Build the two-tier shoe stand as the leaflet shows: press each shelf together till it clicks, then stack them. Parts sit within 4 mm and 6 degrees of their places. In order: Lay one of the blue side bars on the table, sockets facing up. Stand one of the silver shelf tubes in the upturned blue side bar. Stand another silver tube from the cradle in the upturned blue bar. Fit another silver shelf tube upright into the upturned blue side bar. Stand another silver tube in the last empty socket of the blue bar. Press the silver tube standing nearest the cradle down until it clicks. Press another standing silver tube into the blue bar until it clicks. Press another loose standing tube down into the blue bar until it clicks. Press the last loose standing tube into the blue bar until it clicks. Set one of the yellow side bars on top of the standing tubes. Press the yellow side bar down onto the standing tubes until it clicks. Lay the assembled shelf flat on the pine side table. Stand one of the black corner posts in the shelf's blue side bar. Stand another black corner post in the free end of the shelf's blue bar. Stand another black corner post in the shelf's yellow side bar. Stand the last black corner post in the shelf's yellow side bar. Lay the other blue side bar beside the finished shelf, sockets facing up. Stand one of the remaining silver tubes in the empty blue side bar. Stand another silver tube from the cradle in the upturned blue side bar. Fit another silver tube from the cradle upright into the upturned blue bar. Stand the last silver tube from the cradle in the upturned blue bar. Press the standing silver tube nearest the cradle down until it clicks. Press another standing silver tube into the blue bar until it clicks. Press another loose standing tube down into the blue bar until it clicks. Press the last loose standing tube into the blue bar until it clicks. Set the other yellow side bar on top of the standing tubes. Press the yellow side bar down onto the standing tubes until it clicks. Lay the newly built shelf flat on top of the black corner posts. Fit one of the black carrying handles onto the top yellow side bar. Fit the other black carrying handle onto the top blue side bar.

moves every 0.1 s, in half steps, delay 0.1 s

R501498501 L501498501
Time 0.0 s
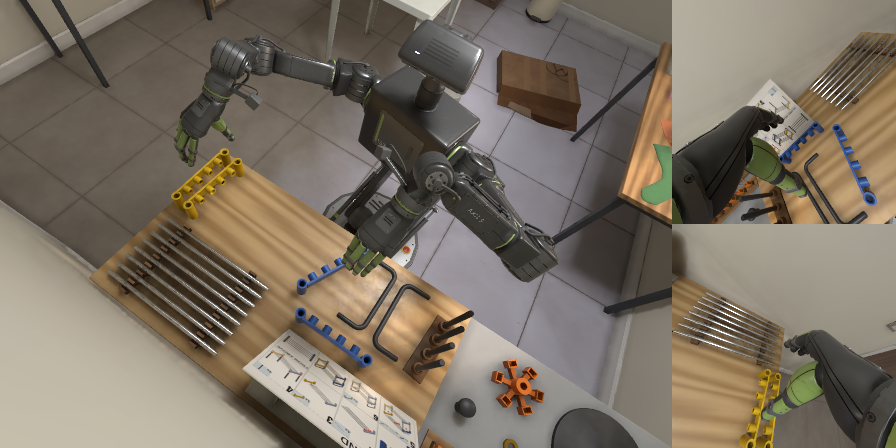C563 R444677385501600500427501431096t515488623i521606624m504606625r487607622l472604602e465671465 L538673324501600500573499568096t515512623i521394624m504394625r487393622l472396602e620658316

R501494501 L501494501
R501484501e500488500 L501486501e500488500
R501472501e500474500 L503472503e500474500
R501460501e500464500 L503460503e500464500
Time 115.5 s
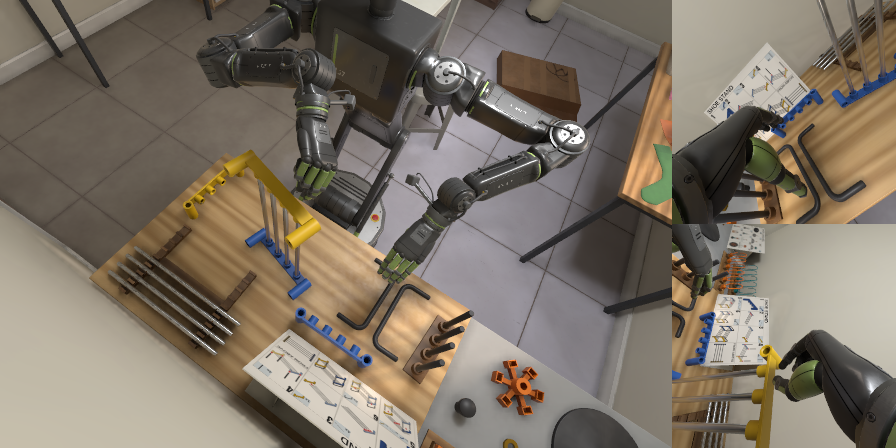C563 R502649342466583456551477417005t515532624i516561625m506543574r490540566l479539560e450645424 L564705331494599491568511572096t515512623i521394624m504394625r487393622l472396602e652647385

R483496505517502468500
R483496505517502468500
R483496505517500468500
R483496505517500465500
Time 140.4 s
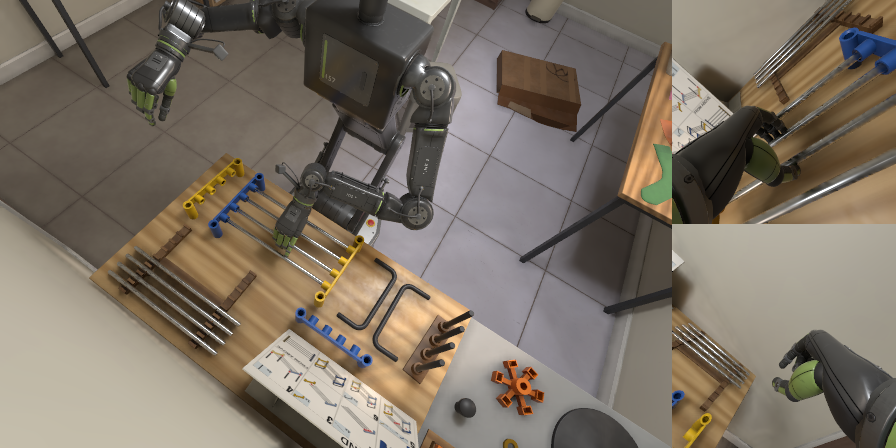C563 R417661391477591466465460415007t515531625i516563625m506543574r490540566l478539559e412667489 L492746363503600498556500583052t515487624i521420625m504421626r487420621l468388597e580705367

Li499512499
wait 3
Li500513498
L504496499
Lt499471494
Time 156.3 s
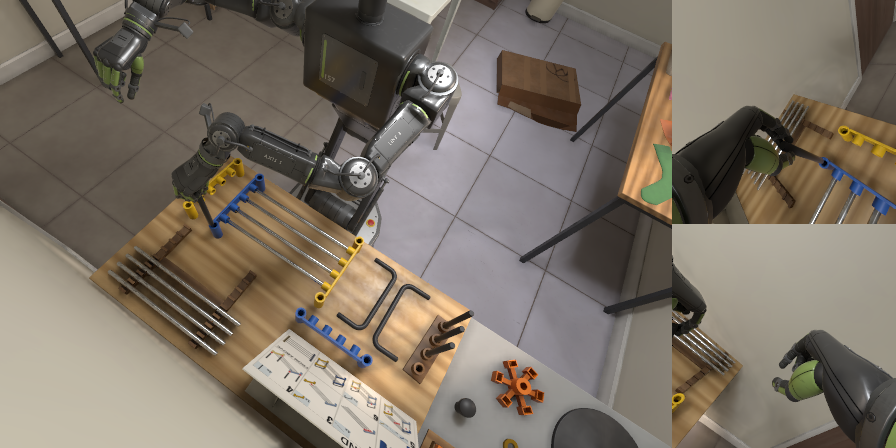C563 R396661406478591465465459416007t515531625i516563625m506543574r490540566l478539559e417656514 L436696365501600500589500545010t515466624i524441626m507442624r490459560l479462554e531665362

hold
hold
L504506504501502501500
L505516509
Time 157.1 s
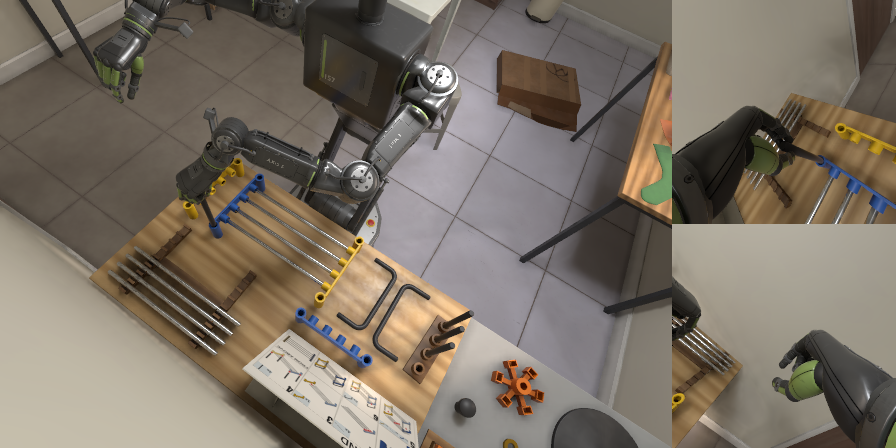C563 R396661406478591465465459416007t515531625i516563625m506543574r490540566l478539559e417656514 L437701366500600500590500544010t515466624i524441626m507442624r490459560l479462554e533668361

L503522500
L503518500
L504510502
L504502502
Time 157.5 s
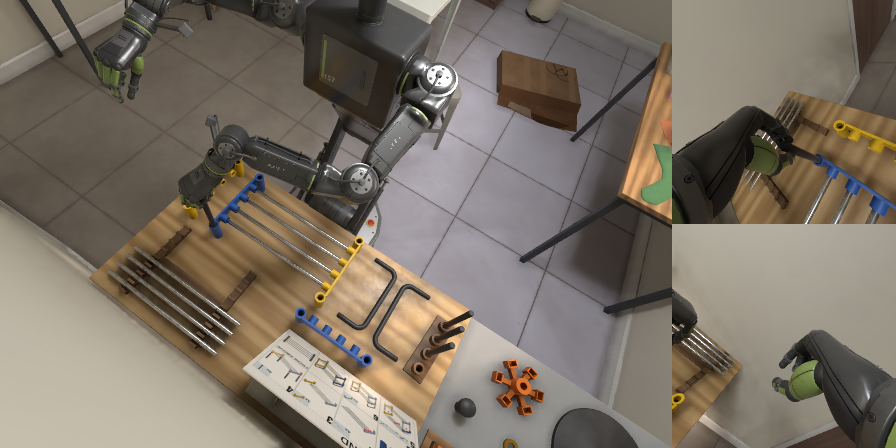C563 R396661406478591465465459416007t515531625i516563625m506543574r490540566l478539559e417656514 L437706366500600501590500544010t515466624i524441626m507442624r490459560l479462554e533671362

hold
hold
L503502500t501497499i499503499
Lt500499500i500501500
Lt500501500i500499500m500499500
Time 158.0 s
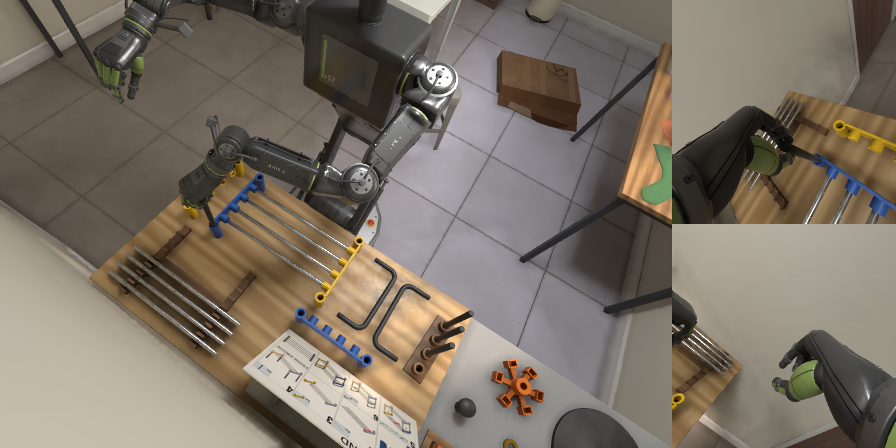C563 R396661406478591465465459416007t515531625i516563625m506543574r490540566l478539559e417656514 L437706366500600501590500544010t515466624i523441626m507442624r490459560l479462554e533671362

Lt500503500i500497500m500496500
Lt500505500i500495500m500494500
Lt500508500i500491500m500492501r500500502l500500503
Lt500506500i500493500r500501503
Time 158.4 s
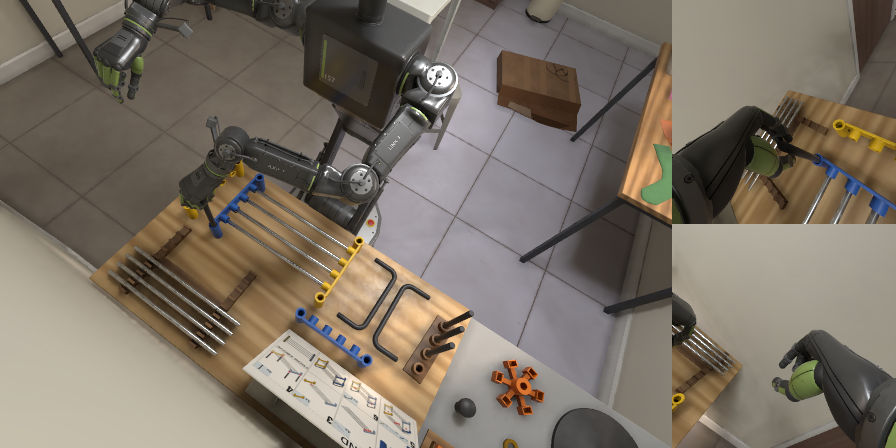C563 R396661406478591465465459416007t515531625i516563625m506543574r490540566l478539559e417656514 L437707366500600501590500544019t515471625i523437626m507437624r490459560l479462554e533671362

Li500497500r500501503
Lm500498500r500500502l500500501
Lr500500502l500500501
L503494500r500500502
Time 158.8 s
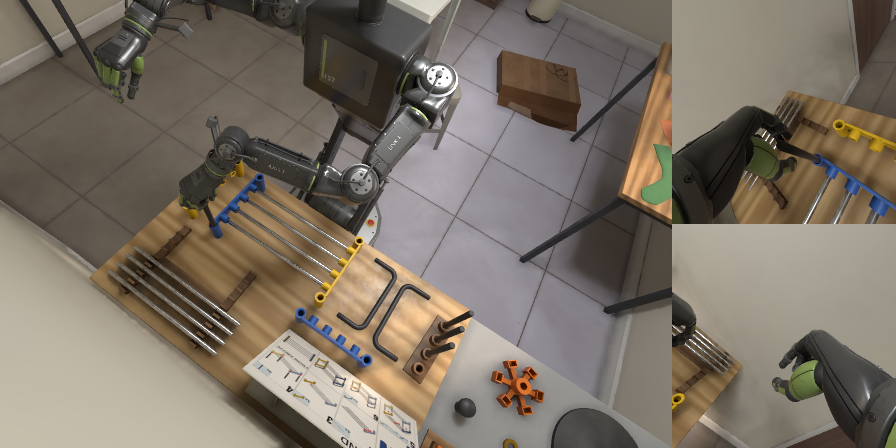C563 R396661406478591465465459416007t515531625i516563625m506543574r490540566l478539559e417656514 L437707366500600501590500544028t515475624i523432626m507432625r490460564l479462557e533671362

L503478500r500500502l501499501
L507460499
L521452494503502497500t501499500l500499501
L541454486504502493500
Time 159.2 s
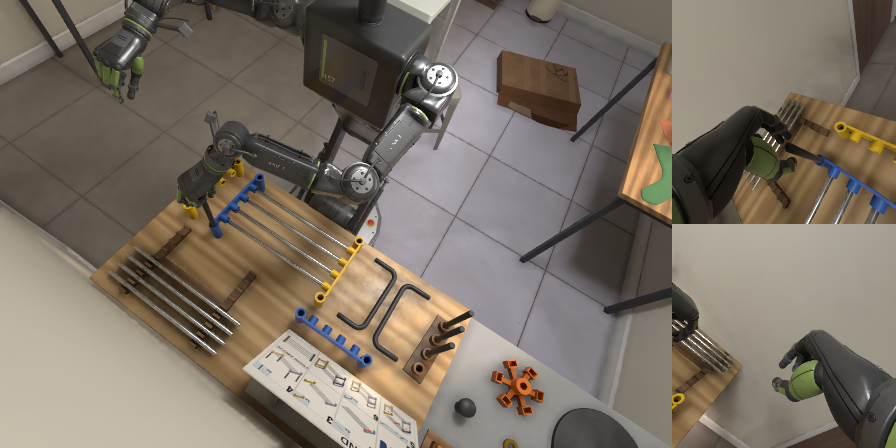C563 R396661406478591465465459416007t515531625i516563625m506543574r490540566l478539559e417656514 L438701366500600501590499544029t515475624i523432626m507432625r490460566l479461559e533669361

L566460474503504489500l500500501
L586470466503506486500e552482462
L596474462508506485500e559482461
L597474461508506485500
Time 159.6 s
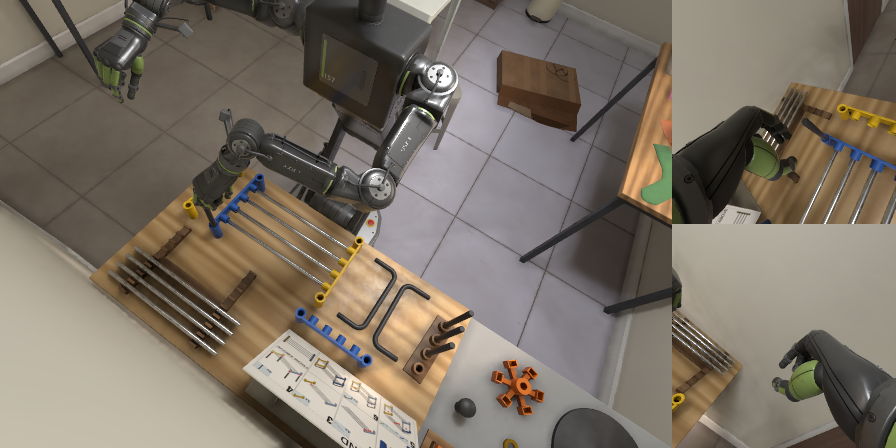C563 R396661406478591465465459416007t515531625i516563625m506543574r490540566l478539559e417656514 L453694360509600504591491541028t515474624i523432626m507432625r490460566l479461559e541666355

L596474462506506483500
L595476463506506483500
L595478463508506485500
L596482462510508485500
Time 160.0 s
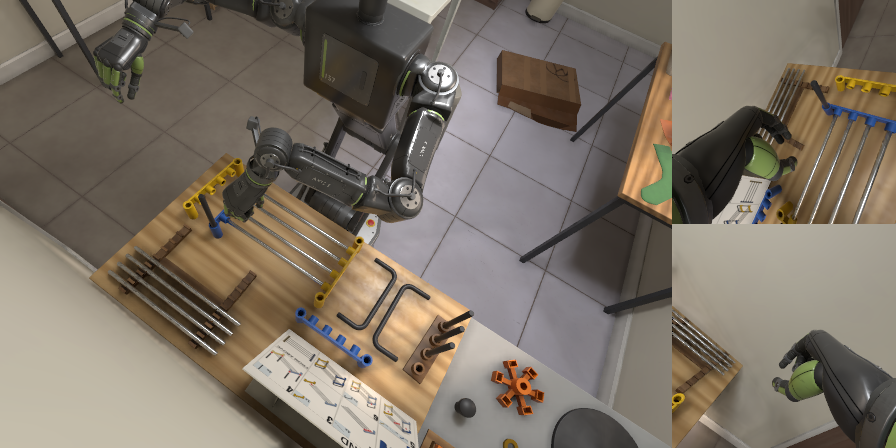C563 R396661406478591465465459416007t515531625i516563625m506543574r490540566l478539559e417655514 L474689352520598508591478536028t515474624i523432626m507432625r490460566l479461560e555663348

L597488461512510486500
L599494459513510488500
L599498459513510491500
L597498461513510493500
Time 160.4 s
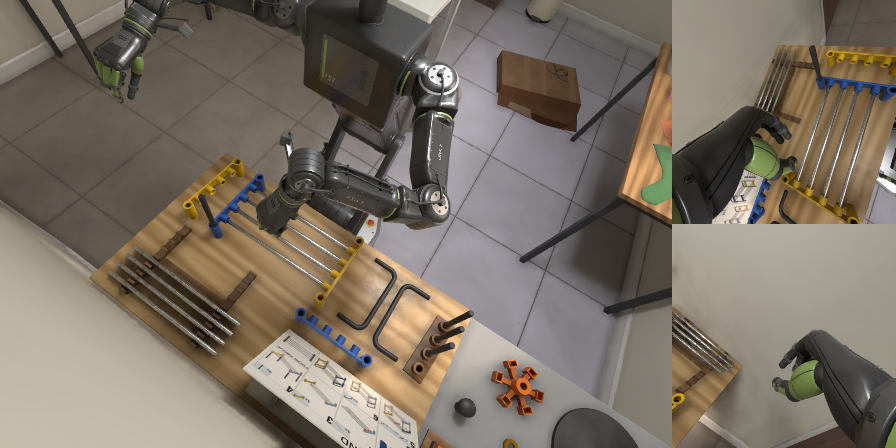C563 R396661406478591465465459416007t515531625i516563625m506543574r490540566l478539559e417655514 L495686343530594514590467528028t515474624i523432626m507432625r490460566l479461560e570662344

L599498462514512495500e574496497
L599498462514512498500
L600498461511510500500
L600498461510510505500
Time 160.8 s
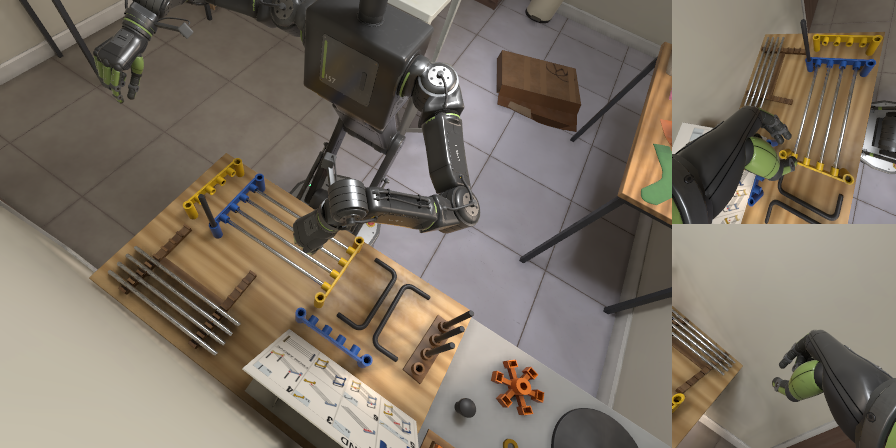C563 R396661406478591465465459416007t515531625i516563625m506543574r490540566l478539559e417656514 L516686335534592521591463516028t515474624i523432626m507432625r490460566l479461560e586663344

L600498461508510506500
L599500462507510507500
L599498462507510510500
L600498464504510513500
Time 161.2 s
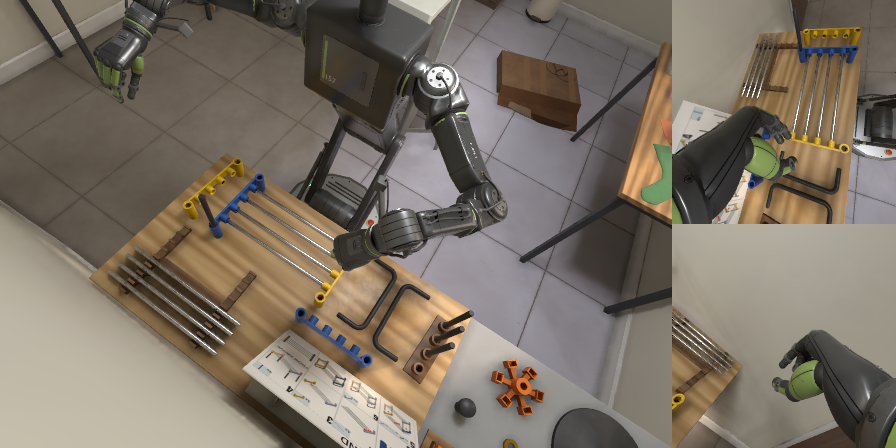C563 R396660406478591465465459416007t515531625i516563625m506543574r490540566l478539559e417656514 L537686327531592524594467507028t515474624i523432626m507432625r490460566l479461560e603663347

L600498464501508513500
L600498464497508514500
L600502464495508515500
L600508464494508514500e558480533
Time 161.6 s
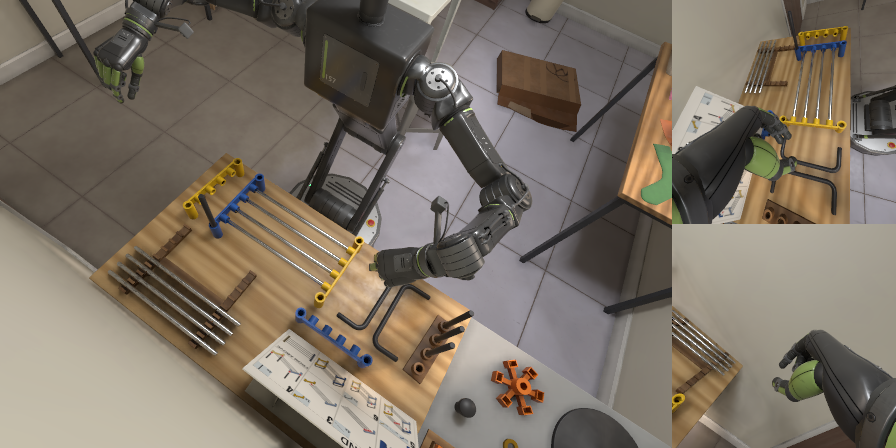C563 R396660406478591465465459416007t515531625i516563625m506543574r490540566l478539559e417656514 L559686318522595522597478501028t515474624i523432626m507432625r490460566l479461560e618662353

L597518466491506514500e553482533
L596526468490506512500e547490535
L593532468488506511500e539488530
L593536468488504511500
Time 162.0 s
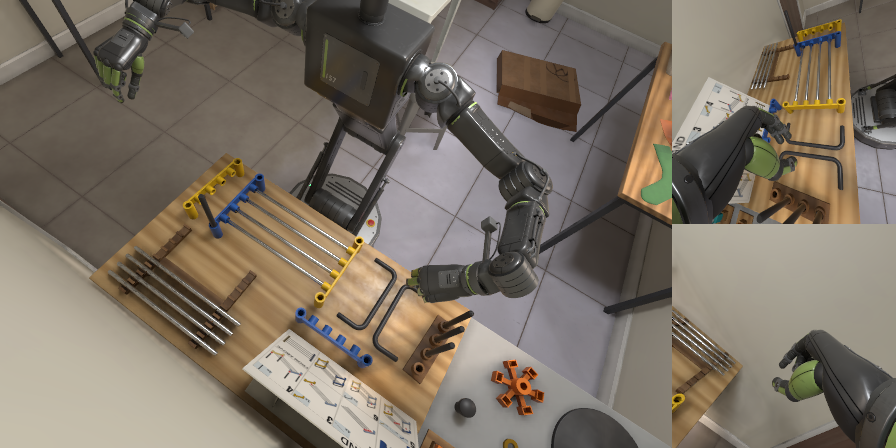C563 R396660406477591465465459416007t515531625i516563625m506543574r490540566l478539559e417655514 L580691310513598516599488497028t515474624i523432626m507432625r490460566l479461560e630658361

L592536469487504509500
L592536469487504509500
L589536469487504509500
L583534471488506508500
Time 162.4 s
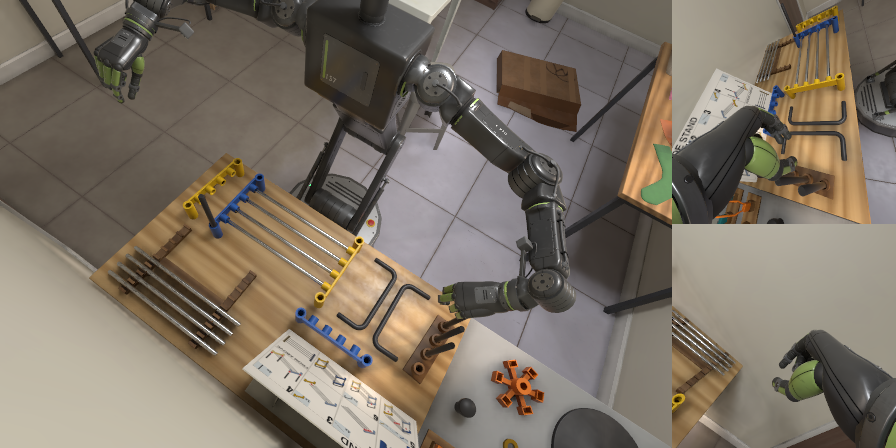C563 R397660406477591465465459416007t515531625i516563625m506543574r490540566l478539559e417656514 L599699302505600506600496495028t515474624i523432626m507432625r490460566l479461560e636656366

L566526479491504505500
L546518487493502504500
L524508494
hold
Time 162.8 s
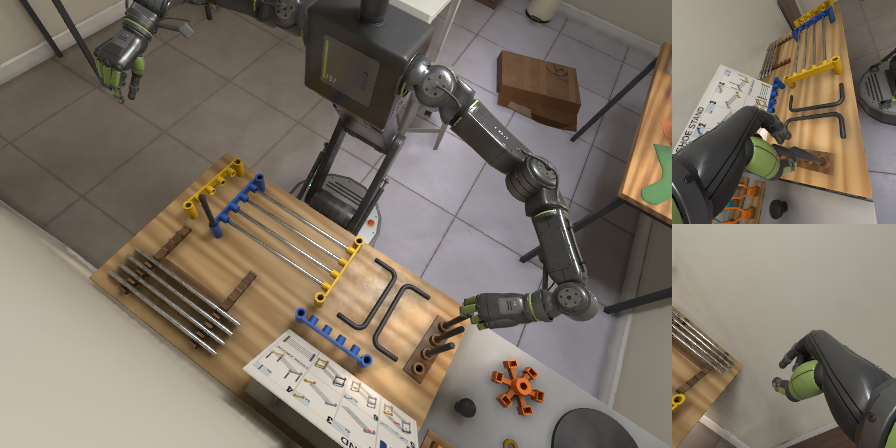C563 R397660406477591465465459416007t515531625i516563625m506543574r490540566l478539559e417656514 L612705298500600500600500493028t515474624i523432626m507432625r490460566l479461560e635658365

hold
hold
L500498503500500500500
L500498503
L498502504
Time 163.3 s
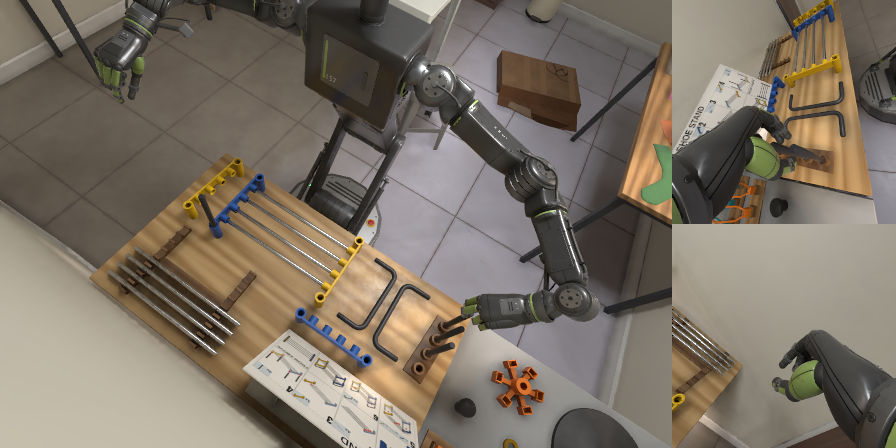C563 R397660406477591465465459416007t515531625i516563625m506543574r490540566l478539559e417656514 L612705297500600500600500493028t515474624i523432626m507432625r490460566l479461560e635658365

L497512506
L497522506
L497526503
L499524501
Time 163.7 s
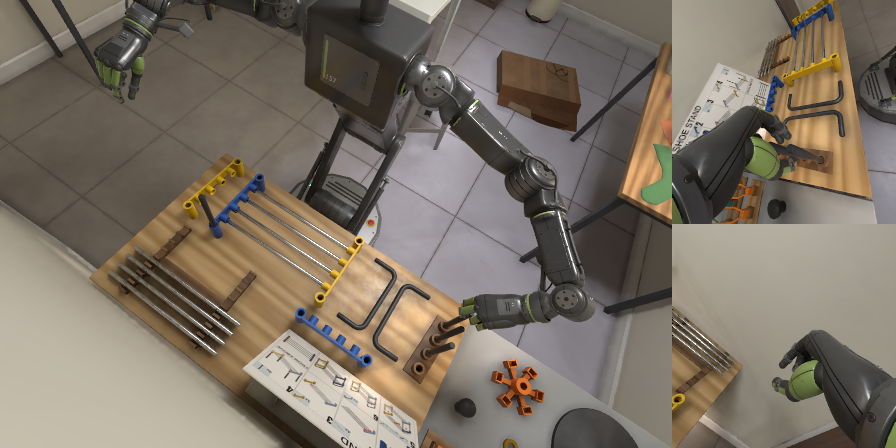C563 R397660406477591465465459416007t515531625i516563625m506543574r490540566l478539559e417656514 L612708298500600500600500493028t515474624i523432626m507432625r490460566l479461560e635659366

L500522503
L500516503
hold
hold
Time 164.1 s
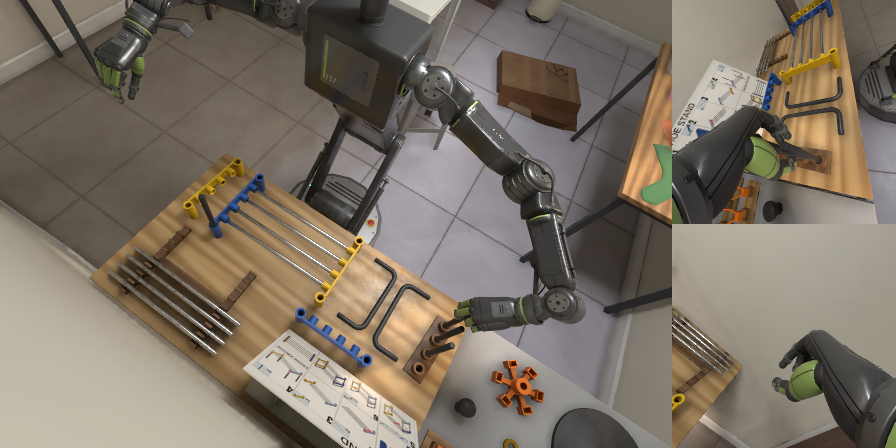C563 R397660406477591465465459416007t515531625i516563625m506543574r490540566l478539559e417656514 L611713298500600500600500493028t515474624i523432626m507432625r490460566l479461560e635661365

hold
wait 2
L498496504
hold
hold
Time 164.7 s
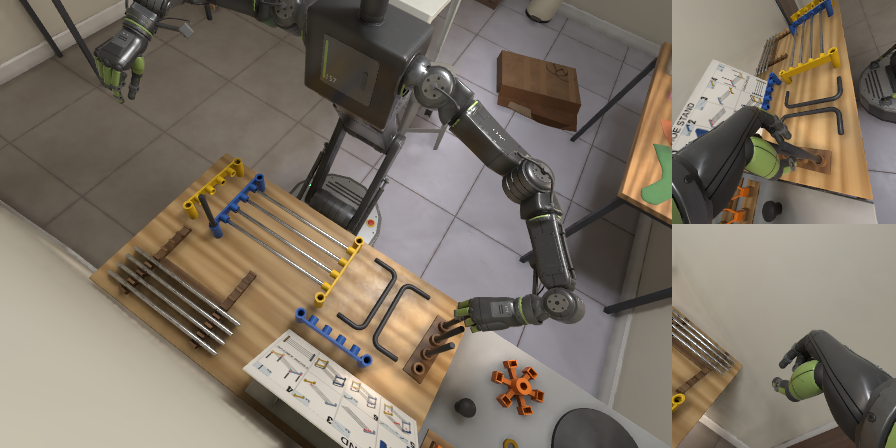C563 R397660406477591465465459416007t515531625i516563625m506543574r490540566l478539559e417656514 L611713298500600500600500493028t515474624i523432626m507432625r490460566l479461560e635661365

hold
Lt500495500i500506500m500510500
hold
Lt500495500i500507500m500505500
Lt500496500i500505500m500503500
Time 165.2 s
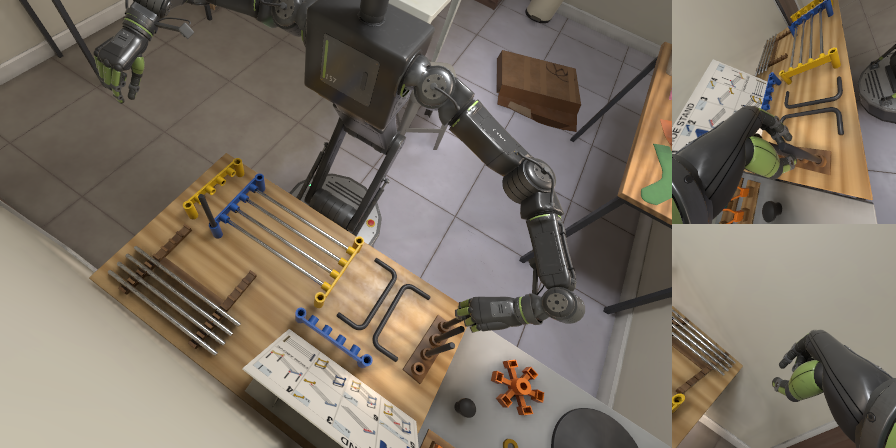C563 R397660406477591465465459416007t515531625i516563625m506543574r490540566l478539559e417656514 L611713298500600500600500493018t515471624i524436626m507439625r490460566l479461560e635661366

Lt500496500
Lt500498499i500503499
Lt500492497i499506498m499505498r500500498l500499499
Lt501486495i499508497m499507496r500500497l501500497
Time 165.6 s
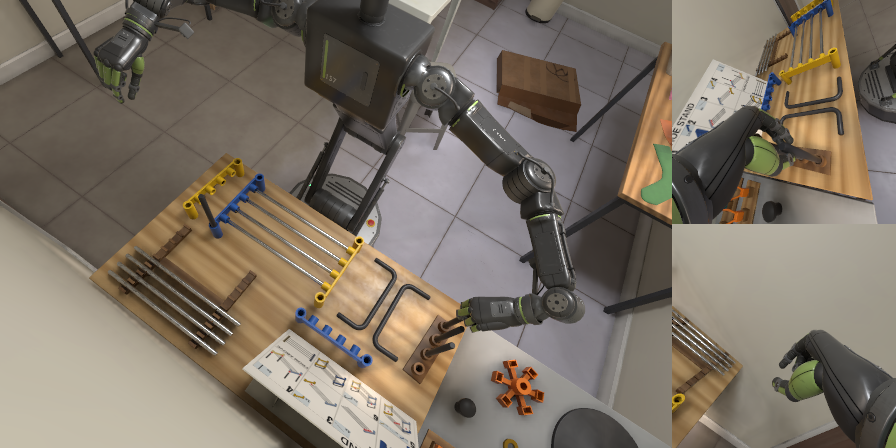C563 R397660406477591465465459416007t515531625i516563625m506543574r490540566l478539559e417656514 L611713298500600500600500493011t516467625i524441626m507441626r490460566l479461560e635661366

Lt501485495i499508497m499507496r500500497l501500497
Lt501485495r500500497l501499497
Lr500500497l501499497
Lr500500497
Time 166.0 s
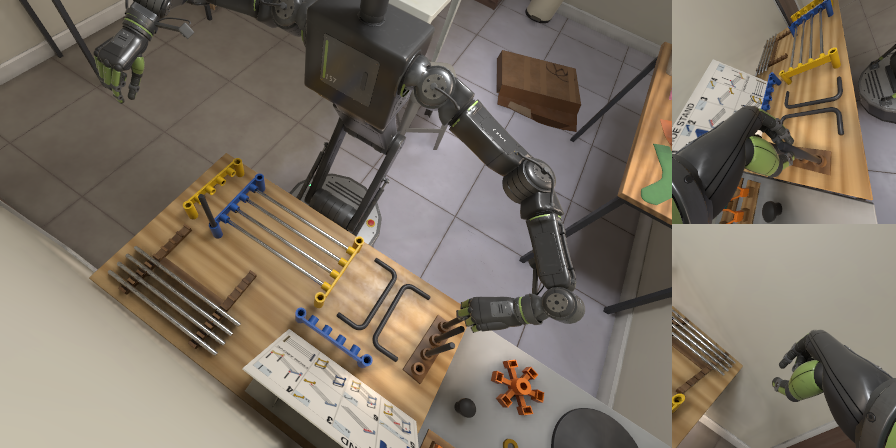C563 R397660406477591465465459416007t515531625i516563625m506543574r490540566l478539559e417656514 L611713298500600500600500493007t515466623i524443625m506443624r490460562l479461556e635661366

Lr500500497l500500498
L500488503
L500472503r500499497l500500498
L500456503
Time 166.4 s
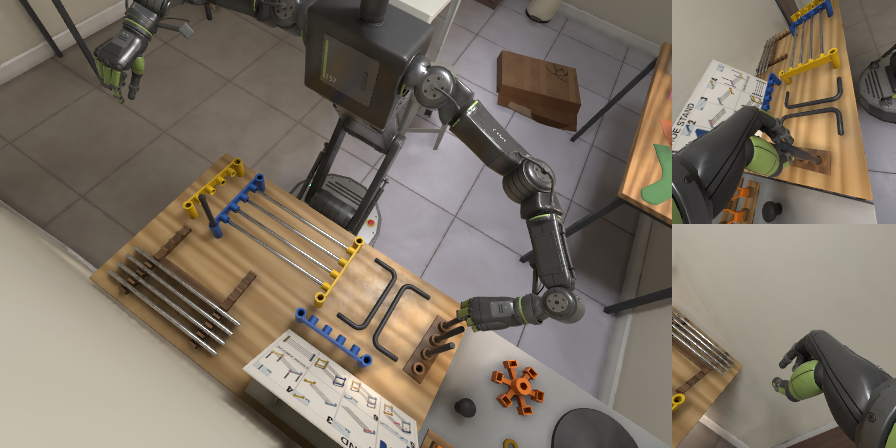C563 R397660406477591465465459416007t515531625i516563625m506543574r490540566l478539559e417656514 L611713298500600500600500493007t515465623i524443625m506443624r490460559l479460553e635661366

L498452504
L485456514r499499499l500499499
L459464533
L436470552
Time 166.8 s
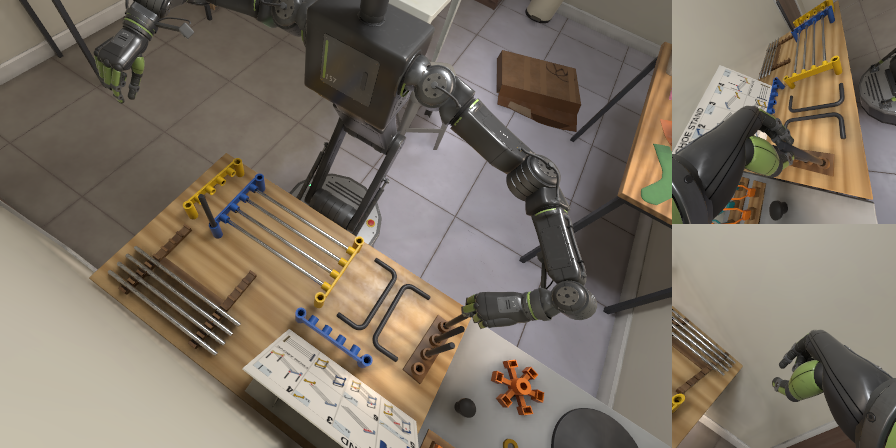C563 R397660406477591465465459416007t515531625i516563625m506543574r490540566l478539559e417656514 L610704299500600500600500493007t515465623i524443625m506443624r490459557l479460552e637657367

L423472564i498508497r500498499l500499499
L419472568
L417472570
L416474568
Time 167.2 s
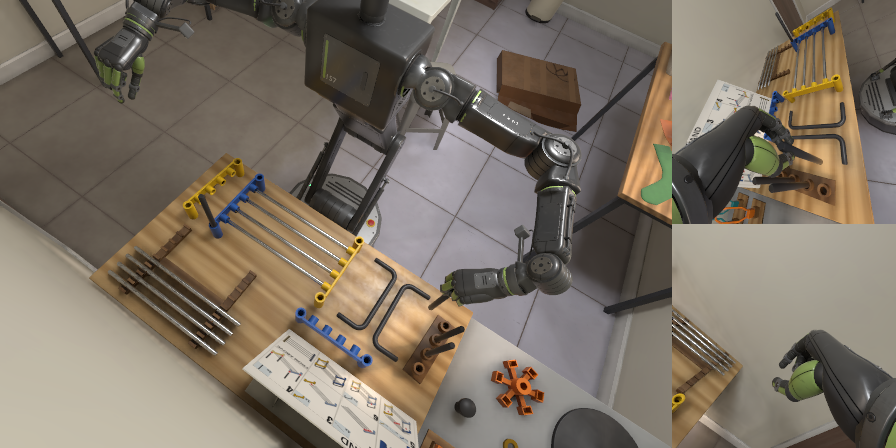C563 R397660406477591465465459416007t515531625i516563625m506543574r490540566l478539559e417656514 L595698311501600500600499493007t515465623i524443625m506443624r490457556l478458551e644647375

L417476567
L417480567
L414482567
L416486568
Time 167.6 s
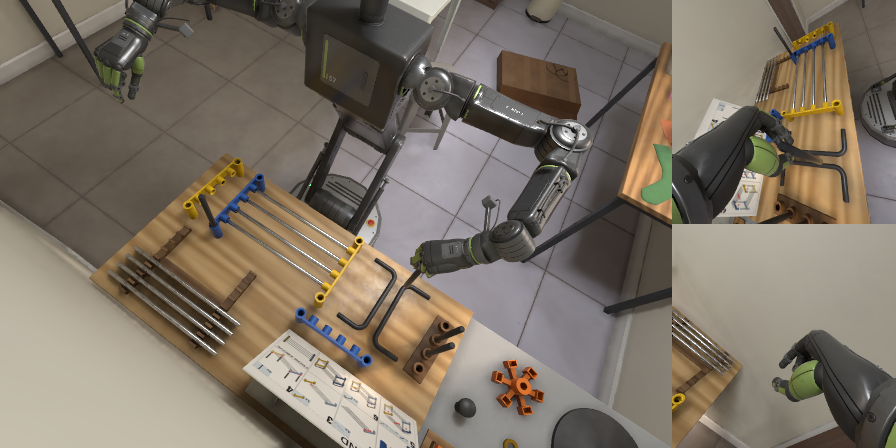C563 R396660406477591465465459416007t515531625i516563625m506543574r490540566l478539559e417656514 L576694326501600500600499493007t515465623i524443625m506443624r490457556l478458550e646641378

L417492567
L417496567
L416496565
L416498565e467560459
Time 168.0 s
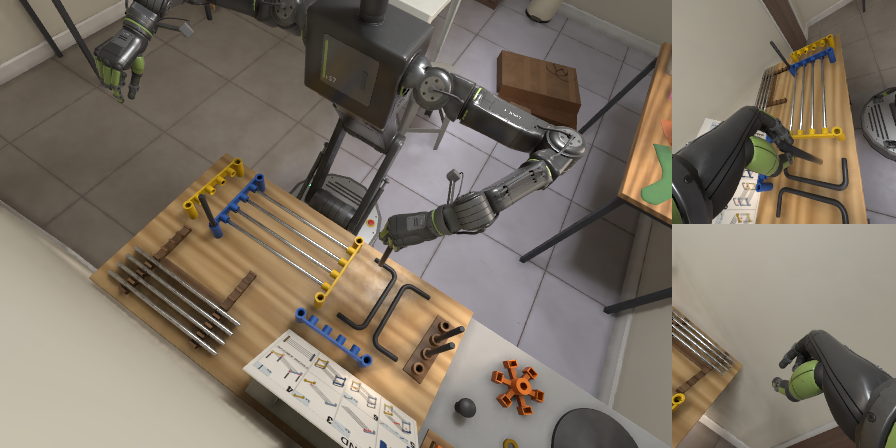C563 R396660406477591465465459416007t515531625i516563625m506543574r490540566l478539559e417656514 L558692340501600500600499493007t515465623i524443625m506443624r490457556l478458550e644646375

L417498567
L416496568
L416498568
L416498568
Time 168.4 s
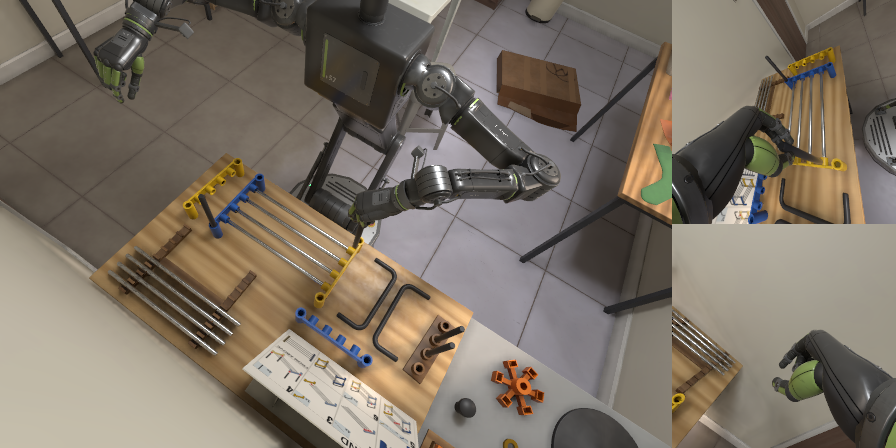C563 R396661406477591465465459416007t515531625i516563625m506543574r490540566l478539559e417656514 L540692354501600500600499493007t515465623i524443625m506443624r490457556l478458550e634660365

L419498568
L419498568
L419498568
L417498567
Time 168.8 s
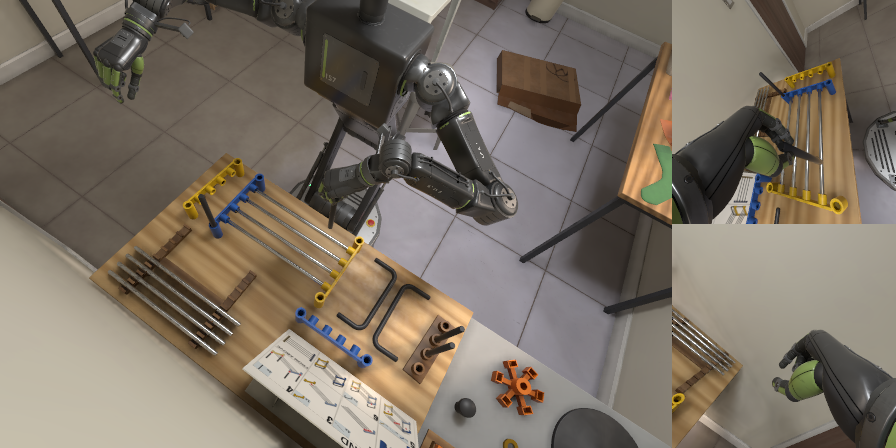C563 R396661406477591465465459416007t515531625i516563625m506543574r490540566l478539559e417656514 L521692368501600500600499493007t515465623i524443625m506443624r490457556l478458550e613673354

L417498567
L419496568
L419496568
L419498568501500501500
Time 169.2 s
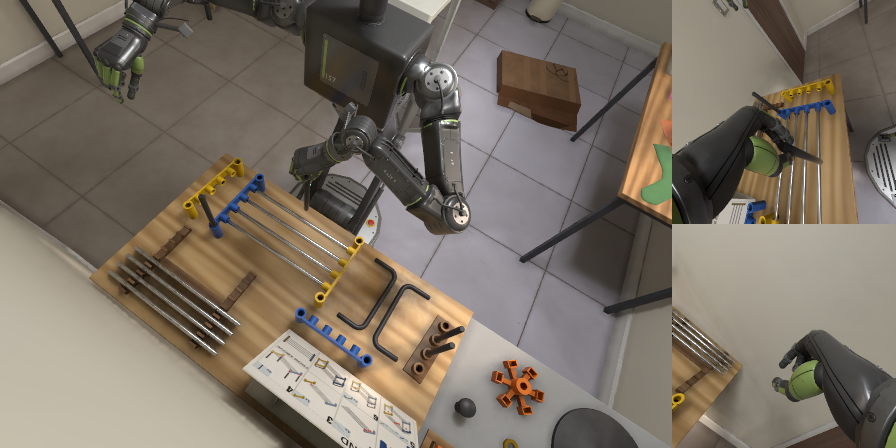C563 R396661406477591465465459416007t515531625i516563625m506543574r490540566l478539559e417655514 L503692383501600500600499493007t515465623i524443625m506443624r490457556l478458550e586678349

L420498567
L420498567
L420498567
L422498565
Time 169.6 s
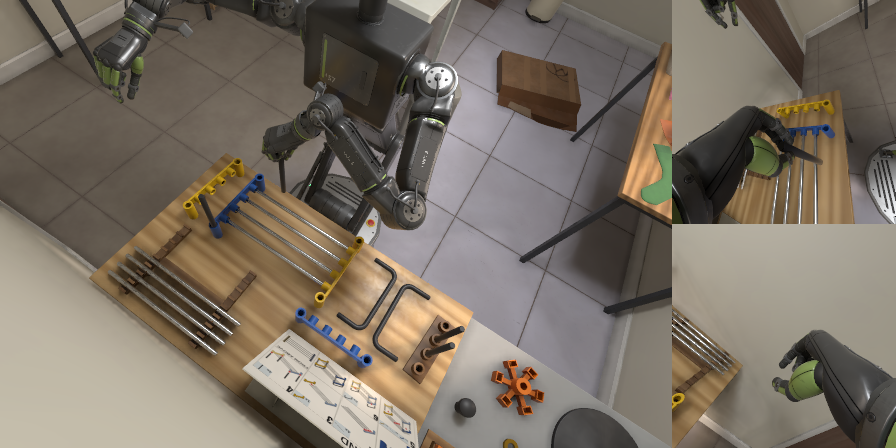C563 R396661406477591465465459416007t515531625i516563625m506543574r490540566l478539559e417655514 L484692397501600500600499493007t515465623i524443625m506443624r490457556l478458550e559679352

L423496561
L438502550
L464514531
L487516515
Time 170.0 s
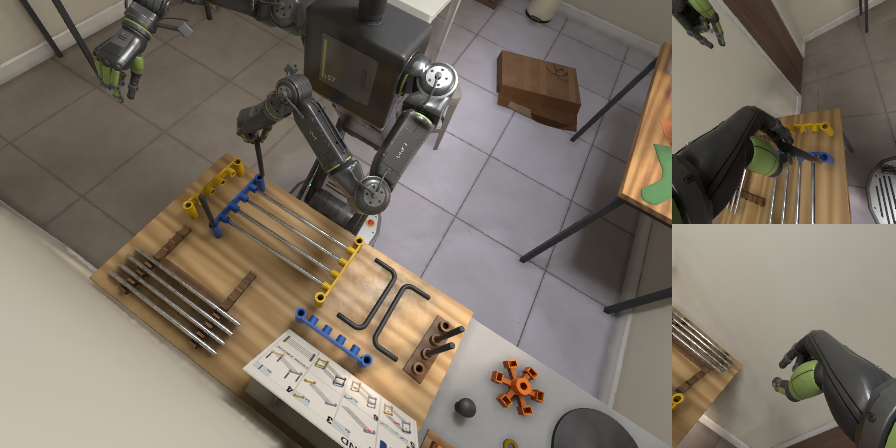C563 R396661406478591465465459416007t515531625i516563625m506543574r490540566l478539559e417656514 L467693410501600500600499493007t515465623i524443625m506443624r490457556l478458550e540677360

L498508504
hold
hold
hold
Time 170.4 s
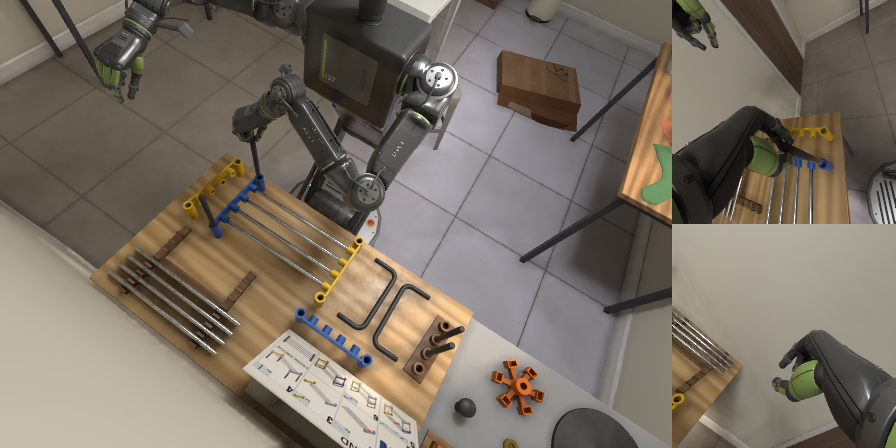C563 R396661406478591465465459416007t515531625i516563625m506543574r490540566l478539559e417656514 L465695412500600500600500493007t515465623i524443625m506443624r490457556l478458550e539679362

hold
hold
L507498499
hold
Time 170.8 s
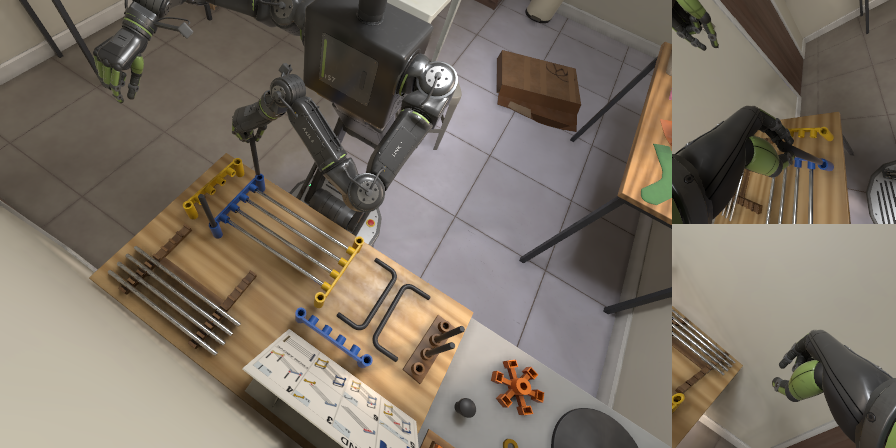C563 R396661406478591465465459416007t515531625i516563625m506543574r490540566l478539559e417656514 L465695412500600500600500493007t515465623i524443625m506443624r490457556l478458550e539679362

Li498509496m500506498
hold
hold
Lt502485495i498509497l501501502
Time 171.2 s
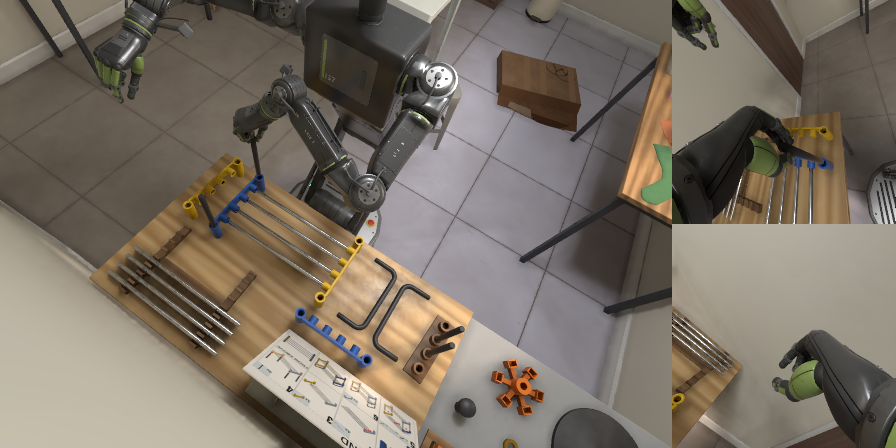C563 R396661406478591465465459416007t515531625i516563625m506543574r490540566l478539559e417656514 L465695412500600500600500493007t515465623i524443625m506443625r490457556l478458550e539679361

hold
L503498500
Ll501501501
Ll501501501
Ll501501501
hold
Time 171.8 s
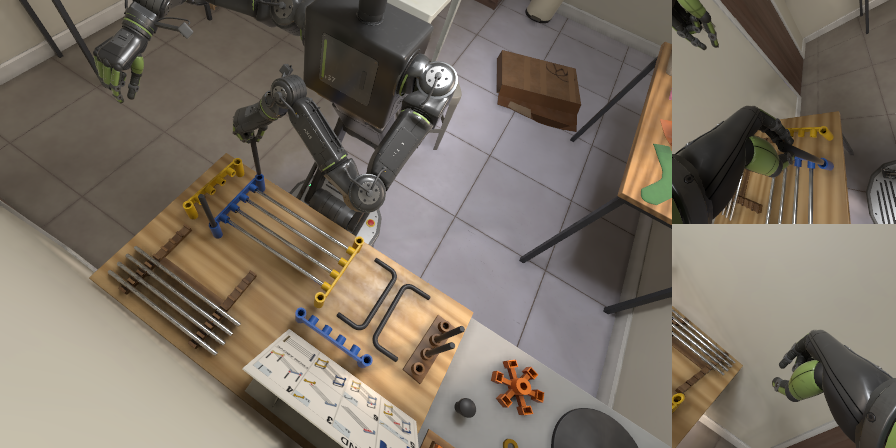C563 R396661406478591465465459416007t515531625i516563625m506543574r490540566l478539559e417656514 L465695412500600500600500493007t515465623i524443625m506443625r490457556l479460553e539679361

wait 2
L507508499
L510518499500498503500
L508522500
L506522500
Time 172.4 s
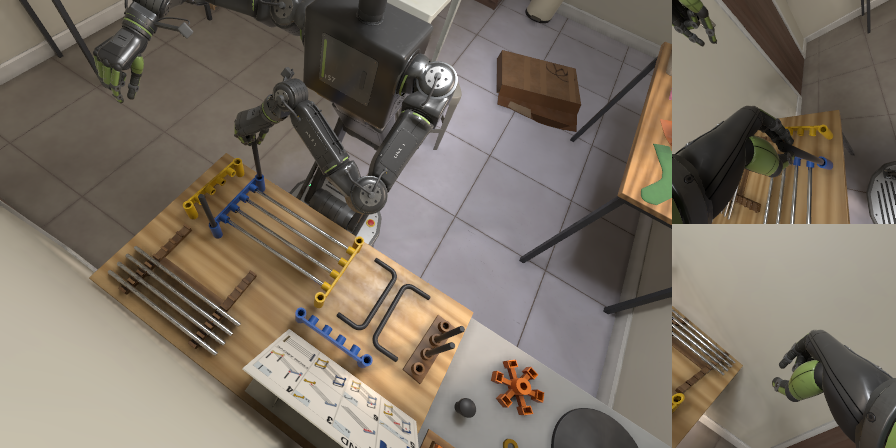C563 R396661406478591465465459416007t515531625i516563625m506543574r490540566l478539559e417656514 L466698411499600500600501494007t515465623i524443625m506443625r490457556l479460553e541680361

L503522500
L501522501
L503522500
L503520500
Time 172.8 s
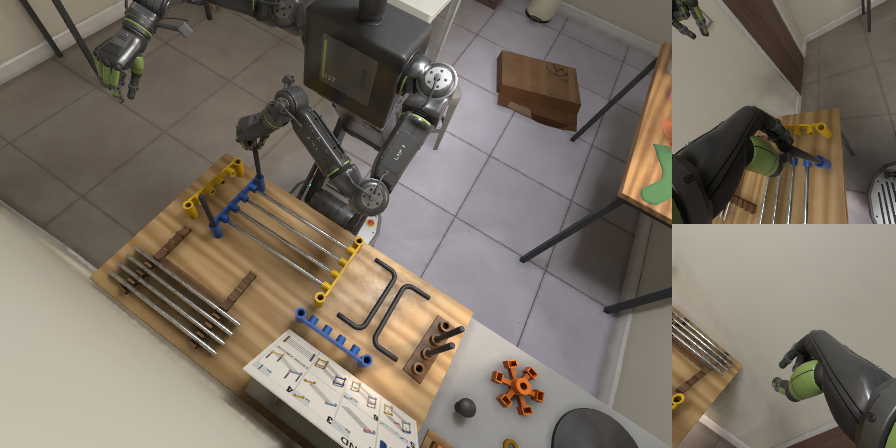C563 R396661406478591465465459416007t515531625i516563625m506543574r490540566l478539559e417656514 L466704412499600500600501494007t515465623i524443625m506443625r490457556l479460553e543684362

L503512500
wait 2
Lt501489496i499507497m500505498l500501501
Lt500496499i499502499m500502499
Lt500501500i500499500m500499500l500499500
Lt500503500i500497500m500497500l500499500
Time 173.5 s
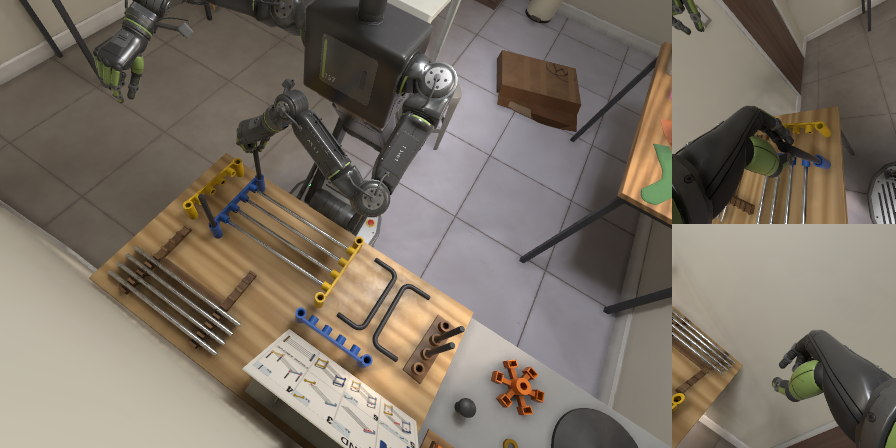C563 R396661406478591465465459416007t515531625i516563625m506543574r490540566l478539559e417656514 L466706411499600500600501494008t515466624i524443625m506443625r490457556l479461553e544685362

Lt500505500i500495500m500495500
Lt500509500i500489500m500489500r500502503l501501502
Lt500506500i500491500r500501503l501501504
Lt500503501m500495501r500502506
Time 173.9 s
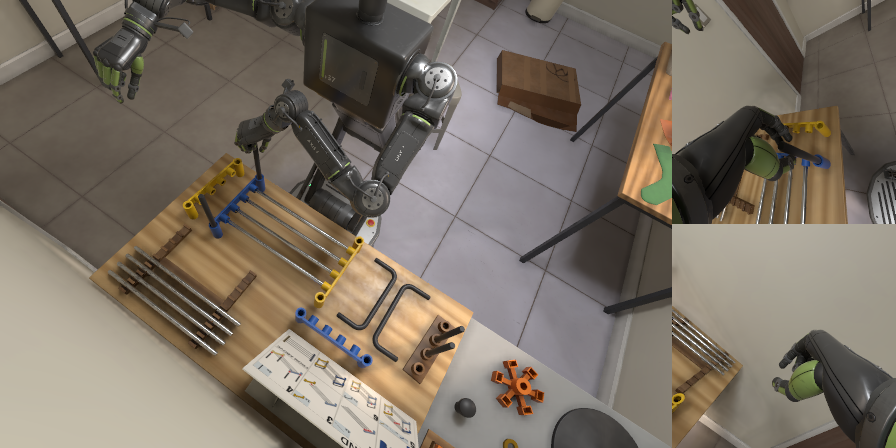C563 R396661406478591465465459416007t515531625i516563625m506543574r490540566l478539559e417656514 L466706411499600500600501494024t515473624i524434625m506434625r490458558l479461554e544685362

L504494502i500499501r500501504
L504478502l500500502
L504460499r500500502
L516452485500496500500r500500502l500500502
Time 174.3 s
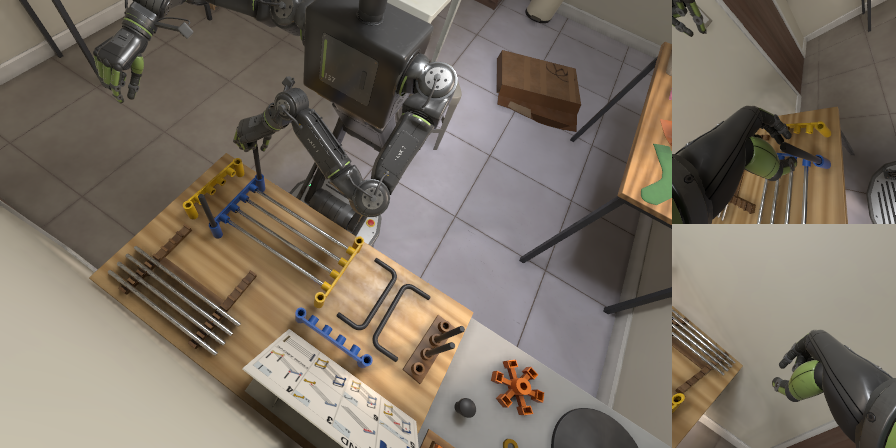C563 R396661406478591465465459416007t515531625i516563625m506543574r490540566l478539559e417656514 L466703411499600500600501494029t515475625i524431626m506432626r490459562l478461558e543684362

L532454470503492500500r500500502e518476475
L552462451507486499500r500500502
L567470434509482497500
L573474426510480496500
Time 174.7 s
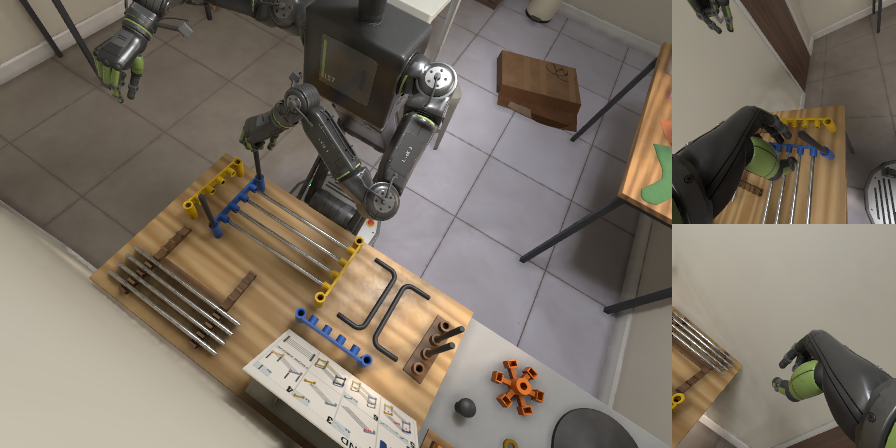C563 R396661406478591465465459416007t515531625i516563625m506543574r490540566l478539559e417656514 L474694403499600503600500502028t515475625i524432626m506432626r490459565l478461559e548680357

L574474427511478498500r500501501
L573474429510478499500
L573474429509478497500
L573478426510478496500
